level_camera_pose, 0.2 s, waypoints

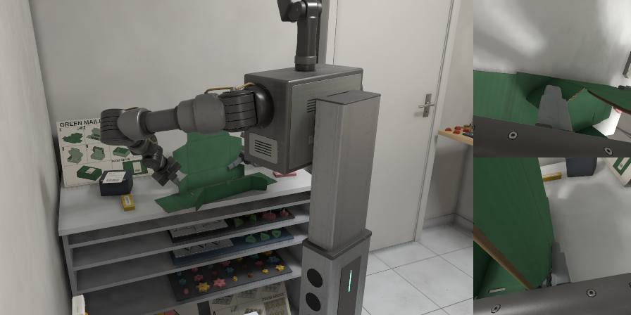R -37 660 1697, -77 41 -49, -54 -1 84, 3. L -251 669 1537, 34 76 55, 67 -61 43, 0. Base. Camera 728, 0 34 94, 100 1 0
R491665674423541451446499584003 L437667634534576555567439543000 B500500500

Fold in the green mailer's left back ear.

R491669674423542452447500585000 L450669634516580558573451548000
